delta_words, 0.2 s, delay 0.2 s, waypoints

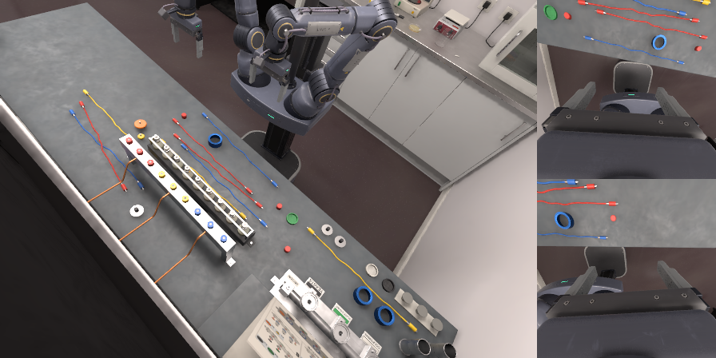R -189 668 981, 0 100 0, -80 0 60, 110. L 107 613 742, 0 100 0, -80 0 60, 110. Base. Camera 956, 16 84 53, 98 -18 0

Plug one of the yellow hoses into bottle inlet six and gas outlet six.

R left 2 away 2 tipaway 0 L left 2 away 2 tipaway 0 B509433489
